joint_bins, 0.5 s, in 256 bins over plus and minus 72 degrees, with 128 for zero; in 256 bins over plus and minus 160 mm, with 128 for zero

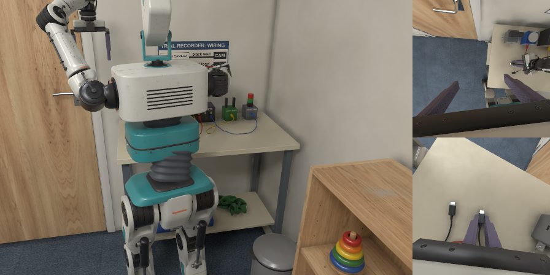R joints 86 36 -103 98 94 -63 -38, 448 -91 16, -4 25 -97, 99 14 0, 16. L joints 145 18 -128 65 -39 101 -147, 484 175 421, 0 0 -100, 0 -100 0, 128. Torso joints 386. Base. Camera -1088 358 701, 82 -40 -41, -43 -90 2

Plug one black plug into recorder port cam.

138 136 130 137 131 124 148 0 128 128 128 129 128 127 128 255 130 128 128 128
